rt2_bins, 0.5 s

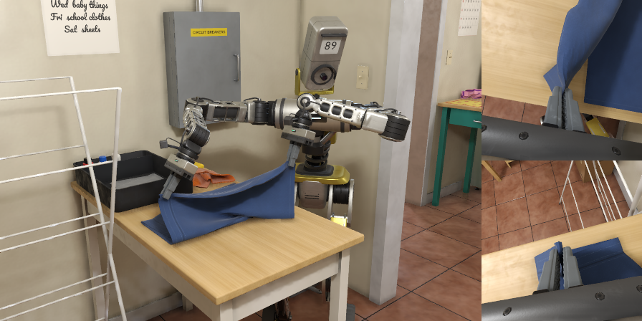R 637 -376 138, 44 -38 -81, -64 -77 1, 7. L 377 -33 188, 27 -21 -94, -61 -79 0, 3. Base. Camera 1850 214 631, -92 -26 -28, -27 96 -1

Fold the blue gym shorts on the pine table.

0 156 173 128 129 128 146 242 133 154 128 128 128 145 255 124 128 111
